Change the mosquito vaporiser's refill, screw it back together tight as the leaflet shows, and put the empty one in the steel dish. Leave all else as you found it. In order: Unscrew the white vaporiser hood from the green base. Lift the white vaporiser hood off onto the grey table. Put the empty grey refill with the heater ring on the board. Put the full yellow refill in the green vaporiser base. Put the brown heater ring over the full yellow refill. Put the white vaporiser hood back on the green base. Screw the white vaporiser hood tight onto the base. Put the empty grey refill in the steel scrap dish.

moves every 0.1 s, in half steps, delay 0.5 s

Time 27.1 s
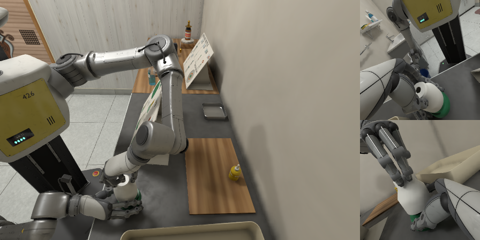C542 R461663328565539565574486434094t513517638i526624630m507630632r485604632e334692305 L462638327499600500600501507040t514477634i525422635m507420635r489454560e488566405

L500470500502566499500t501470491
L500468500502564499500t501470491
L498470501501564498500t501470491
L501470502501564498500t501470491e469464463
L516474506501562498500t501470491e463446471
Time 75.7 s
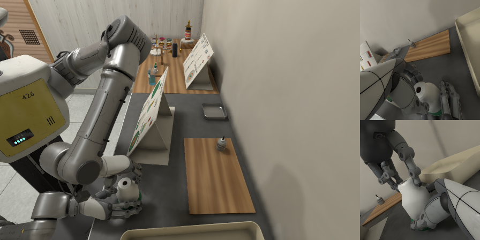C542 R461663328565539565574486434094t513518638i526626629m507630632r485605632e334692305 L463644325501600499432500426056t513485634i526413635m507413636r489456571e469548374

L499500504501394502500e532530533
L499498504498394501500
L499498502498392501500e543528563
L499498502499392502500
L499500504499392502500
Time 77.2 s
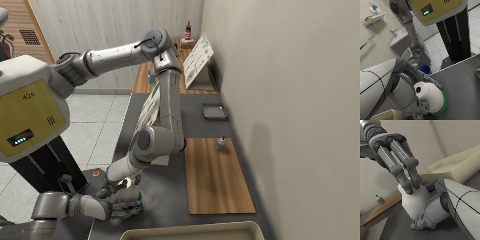C542 R461663328565539565574486434094t513518638i526626629m507630632r485605632e334692305 L463644326500600501594499534056t513485634i526413635m507413636r489456571e487560409

L498494501500504500500t501493500i500507500m500507499
Lt502490500i500510500m500510499
L498498501498502501500t502490500i500511500m500511500
L498498501t500496500i499501500m500502500
L498498501500502500500t501483497i499504499m499506498r500500497
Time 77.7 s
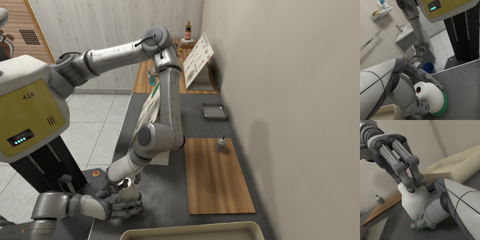C542 R461663328565539565574486434094t513518638i526626629m507630632r485605632e334692305 L463644326500600500593500536054t513484634i526414635m507415636r489456571e487560410

L500500500500516500500t502471492i498509497m499512495
L500500500500540500500t503469491i499512497m499514495r500500497
L498498501499570498500t503468490i499515496m500517494r500500497
L498498499501592498500t502469491r500500497e483510411
L498498499501604498500t502469491r500500497
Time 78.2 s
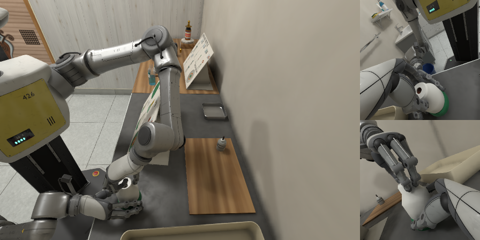C542 R461663328565539565574486434094t513518638i526626629m507630632r485605632e334692305 L463644326500600499594500534042t514479634i525422635m507421636r489456570e487560410

L498498499502608499500t502469491i498515497r500499497
L498498501502610499500t502469491r500499497
L499498498503610497500t502468491i498514497r500499497e460492416
L498498499503610497500t502468491
L498498499501610498500t502468490r500499498
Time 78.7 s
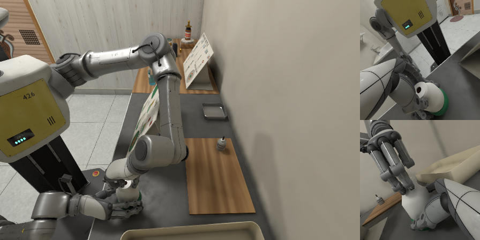C542 R461663328565539565574486434094t513518638i526626629m507630632r485605632e334692305 L463644326500600498596499472040t514478634i526423635m507421635r489456565e485562395

L498498499501610498500t502468490
L498498501501608498500t502468490r500499499e466466468
L498498501501608498500t502468491
L498498501501610498500t502468491
L498498501499610498500t502468490
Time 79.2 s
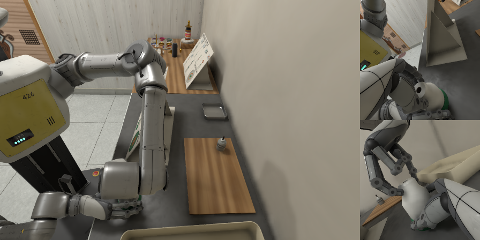C542 R461663328565539565574486434094t513518638i526626629m507630632r485605632e334692305 L463644326499600499531499405040t514478634i526423635m507421635r489455561e476561377

L498498501499610498500t502468490e491460519
L498498501499608498500t502468490
L496498501499608498500t502468490
L496498501499608498500t502468491
L499498502500608500500t502469490e519474569
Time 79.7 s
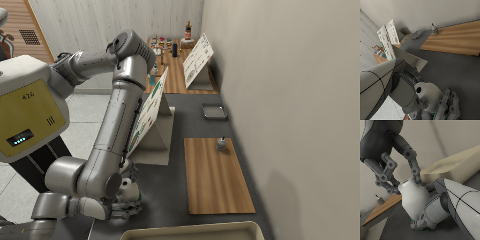C542 R461663328565539565574486434094t513518638i526626629m507630632r485605632e334692305 L463644325500600500439499420039t514478634i526423635m507421635r489454560e471552374

L499498502500608500500t502469490
L497498503500608500500t502468490
L497498503498596501500t502468491
L499498502498574501500t502469491e523504575
L499498502498560501500t501469491
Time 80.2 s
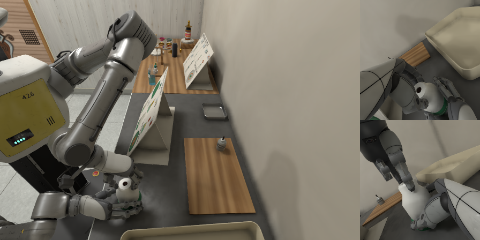C542 R461663328565539565574486434094t513518638i526626629m507630632r485605632e334692305 L463644325500600500400500495039t514477634i526423635m507421635r489454560e472545382

L499500502498556501500t501469491
L499500502498556501500t501469491
L499500502500558500500t501469491e506500542
L499502502501558502500t501469490
L499502502501558502500t501469490i498515496
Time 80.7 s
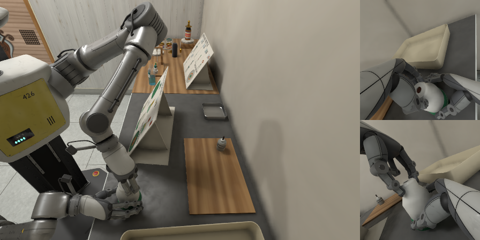C542 R461663328565539565574486434093t513518638i526626629m507630632r484605632e334692305 L462644325501600500432500573039t514477634i526423635m506421635r489454560e478543405

L499502502499544502500t501469491i498516496
Lt500470491i498518496
L496502501499508502500t500470491e500500500
Lt500470491
Lt500470491
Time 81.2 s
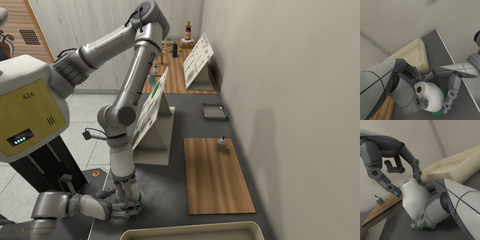C542 R461663328566539564573485433093t513519638i526626629m507630632r484605632e334692306 L462645326501600500474500597040t514476634i525421635m505421635r489454560e480543415

Rt502513499i501505497r502487501 Lt500470491
Rt498487498r499510498 Lt499470491
Rt497481497i501505497r498513497 Lt499470491
Rt496470495i500505497r497513497 Lt499471491m501515495
Rt496475494i500505497r500507498 Lt499470491
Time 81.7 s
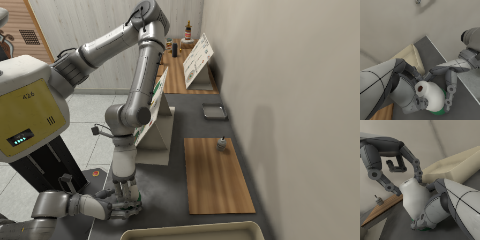C542 R461663328566539564573485433093t513518638i526626629m507630632r484605632e334692306 L463645326500600499483501599039t514476634i525420635m505422635r489454560e479542417

Rt498483495i500505497r504503500 Lt499470491
Ri500505497 Lt499470491
Rt500499500i501505497r504500501 Lt499470491
Rt500502501i501505497 Lt498470491
Rt500503501i501505496 Lt498470491
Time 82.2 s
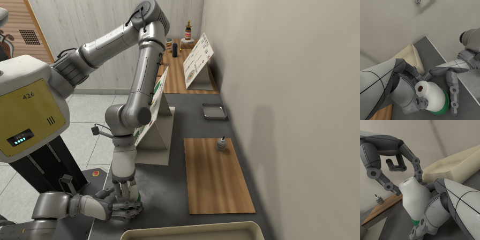C542 R461664328565539565574486434104t509493634i526629627m507630632r482618629e334692305 L462645326500600499484501599039t514477634i526421635m506422635r489454560e479542417

Rt500503501i500505496 Lt498470491
Ri500504497 Lt498470491
Lt498470491
Lt498470491
R493494496 Lt498470491
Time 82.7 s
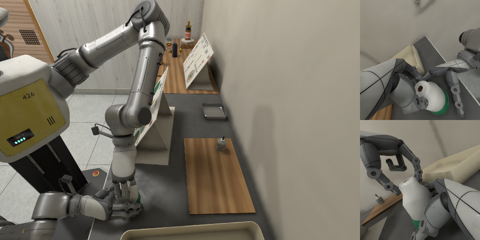C542 R461664328565539565574486434104t508484631i527637622m507630632r488620630e334692305 L462645326500600499484501599039t514477634i526421635m506422635r489454560e479542417

R487488489 Lt498470491
R473478477 L496500501t497470491
R461466463 L496496501t497470491
R452458453 L502486501502496499500t497470491
R450456454 L513474503500490500500t497470491
R456462462e477486463 L536466502500480500500t497470491
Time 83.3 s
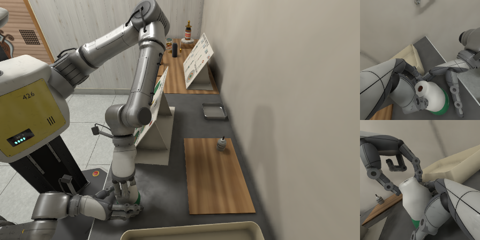C542 R460663327565539565574486434104t508486632i527642619m507630632r488620630e333692304 L462645326500600499484501599039t514477634i526421635m506422635r489454560e479542417

R470472473e485490475 L564466505500470500500t497470491
R484484486 L588474509500464500500t497470491
L603484511500460500500t497470491
L611490510499458498500t497470491
L611490510499456498500t497470491e504506499
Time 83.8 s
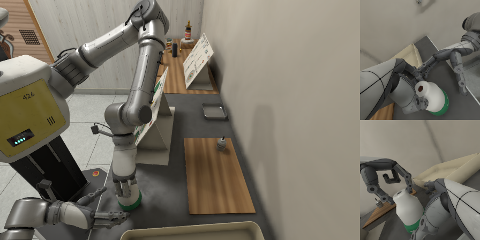C542 R451655318565539565574486434104t508486632i527642619m507630632r488620630e328690295 L464642326500600500481500598039t514477634i526421635m506422635r489454560e479541418

L610490508499456498500t497470491e502504493
L608490509499456498500t496470491e504508486
L610490508499456498500t496470491e507512481
L610488508499456498500t496470491e508514475
L610490508501456498500t496470491m501515495e508518471
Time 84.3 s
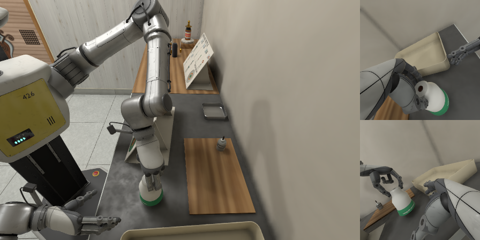C542 R447652314565539565574486434104t508486632i527642619m507630632r488620630e325688292 L489637328500600500448500585039t514477634i526421635m506422635r489454560e479541424

L610490508501458498500t496470491e511522466
L600496507499460498500t496470491e510522460
L583508506499464496500t496470491
L555520503499472496500t496470491
L528526503499482498500t496470491
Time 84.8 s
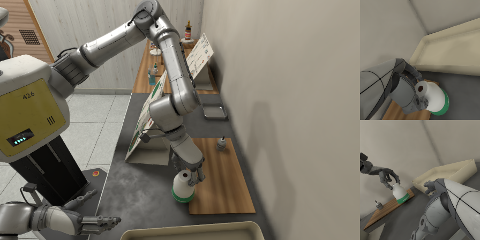C542 R447652314565539565574486434104t508486632i527642619m507630632r488620630e325689292 L518636331499600500419500559039t514477634i526421635m506422635r489454560e481544420

L509524502499492498500t496470491
L500514500t496470491
L498504499t496470491
Lt496470491
Lt496470491
